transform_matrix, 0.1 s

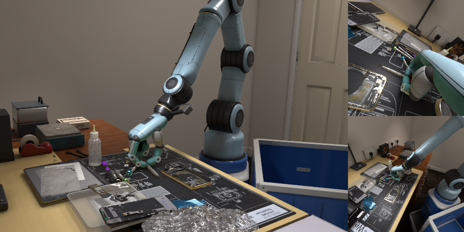R 456 418 3, -5 10 -99, 75 66 3, 0, tips 21 45 128, 22 65 130, 8 53 79, -12 49 70, -26 49 64. Camera 180 1314 361, 21 -96 -21, -98 -21 2
matrix: -0.657 0.753 -0.045 0.456 0.747 0.658 0.097 0.418 0.103 0.030 -0.994 0.003; gripper: 0.000; thumb: 0.021 0.045 0.128; index: 0.022 0.065 0.130; middle: 0.008 0.053 0.079; ring: -0.012 0.049 0.070; little: -0.026 0.049 0.064

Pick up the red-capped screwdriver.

matrix: -0.657 0.752 -0.045 0.455 0.747 0.658 0.097 0.419 0.102 0.030 -0.994 0.013; thumb: 0.021 0.049 0.126; index: 0.023 0.060 0.128; middle: 0.008 0.053 0.077; ring: -0.012 0.050 0.068; little: -0.025 0.049 0.063
